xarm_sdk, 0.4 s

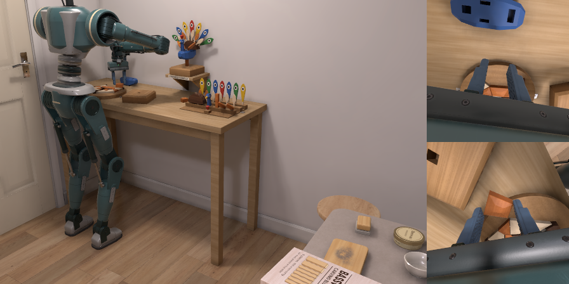R 273 -53 98, -1 0 -100, -90 44 1, 49. L 478 123 141, 0 0 -100, -12 -99 0, 31. Base. Camera -1414 -1844 643, 78 52 -36, 56 -83 0
right.set_servo_cartesian([273.3, -53.0, 98.0, 179.5, -0.3, -115.8])
right.set_gripper_position(379)
left.set_servo_cartesian([478.1, 122.5, 141.4, -179.9, 0.1, -6.9])
left.set_gripper_position(241)
base.move(0.0, 0.0, 0.0)

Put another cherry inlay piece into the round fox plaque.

right.set_servo_cartesian([283.2, 39.7, 93.9, 179.8, 0.4, -82.2])
right.set_gripper_position(359)
left.set_servo_cartesian([478.3, 122.5, 141.5, -179.9, 0.1, -6.9])
